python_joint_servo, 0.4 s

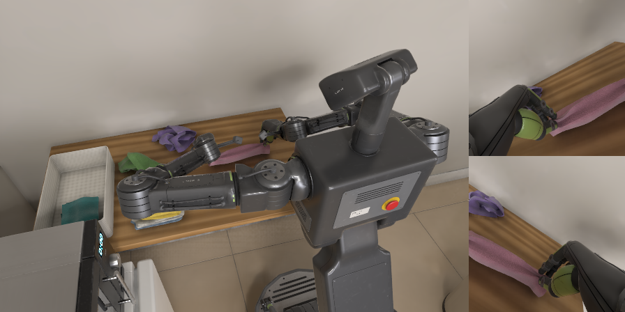R joints 68 11 -88 113 17 -94 96, 448 78 982, 24 15 -96, 97 1 24, 2, tips 15 38 124, 23 53 126, 4 55 125, -12 48 122, -27 49 110. L joints 94 80 -115 130 25 -44 84, 448 280 983, 24 -16 -96, -97 -2 -24, 1, tips 19 -35 126, 26 -50 126, 4 -53 125, -12 -47 122, -28 -49 110. Torso joints 478. Base. Camera -444 442 1863, 68 -19 -71, -29 -95 -3
right.servo_j([1.184, 0.195, -1.533, 1.970, 0.298, -1.644, 1.680])
right.gripper.move(0.002)
right.move_thumb(0.015, 0.038, 0.124)
right.move_index(0.023, 0.053, 0.126)
right.move_middle(0.004, 0.055, 0.125)
right.move_ring(-0.012, 0.048, 0.122)
right.move_little(-0.027, 0.049, 0.110)
left.servo_j([1.636, 1.404, -2.008, 2.278, 0.436, -0.769, 1.468])
left.gripper.move(0.001)
left.move_thumb(0.019, -0.035, 0.126)
left.move_index(0.026, -0.050, 0.126)
left.move_middle(0.004, -0.053, 0.125)
left.move_ring(-0.012, -0.047, 0.122)
left.move_little(-0.028, -0.049, 0.110)
torso.move(0.478)
base.move(0.000, 0.000, 0.000)

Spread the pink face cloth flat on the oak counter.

right.servo_j([1.131, 0.187, -1.610, 2.024, 0.171, -1.692, 1.741])
right.gripper.move(0.000)
right.move_thumb(0.017, 0.059, 0.116)
right.move_index(0.020, 0.040, 0.121)
right.move_middle(0.005, 0.050, 0.123)
left.servo_j([1.528, 1.456, -2.029, 2.338, 0.177, -0.760, 1.618])
left.gripper.move(0.000)
left.move_thumb(0.018, -0.060, 0.116)
left.move_index(0.020, -0.037, 0.121)
left.move_middle(0.004, -0.048, 0.123)
